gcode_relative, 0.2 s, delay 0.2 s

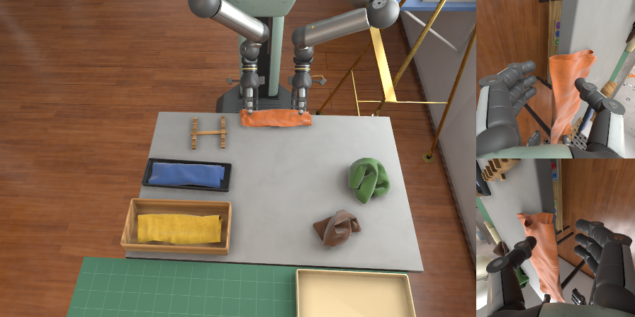R 485 -29 779, 71 3 -71, -71 0 -71, 60, tips 0 -40 145, 23 38 146, 0 38 147, -23 38 146. L 483 169 779, 72 -2 -70, 70 -1 72, 60, tips 0 40 145, 23 -38 146, 0 -38 146, -23 -38 147. Base. Camera 1421 11 1870, -54 -6 -84, -5 100 -4

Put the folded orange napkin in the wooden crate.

T1 G91 G1 X0.0 Y0.0 Z0.0 A0.0 B0.0 C0.0 S60.6
T2 G91 G1 X0.0 Y0.0 Z0.0 A0.0 B0.0 C0.0 S60.6
